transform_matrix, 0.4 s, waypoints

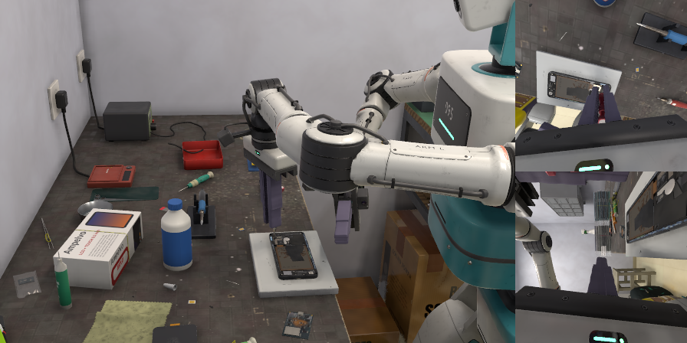R 310 -3 87, 15 99 -6, -16 -3 -99, 0. L 441 -89 72, -6 -4 -100, 51 -86 1, 11. Base. Camera 432 973 646, 3 -91 -41, -100 -4 1
right matrix: 0.976 -0.159 0.149 0.310 -0.156 -0.032 0.987 -0.003 -0.152 -0.987 -0.056 0.087; gripper: 0.000
left matrix: 0.858 0.510 -0.063 0.441 0.508 -0.860 -0.044 -0.089 -0.076 0.006 -0.997 0.072; gripper: 0.011
base: 0.000 0.000 0.000

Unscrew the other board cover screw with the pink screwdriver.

right matrix: 0.976 -0.160 0.149 0.311 -0.156 -0.032 0.987 -0.003 -0.153 -0.987 -0.056 0.086
left matrix: 0.094 0.995 -0.012 0.437 0.993 -0.095 -0.077 -0.087 -0.077 -0.004 -0.997 0.068; gripper: 0.000
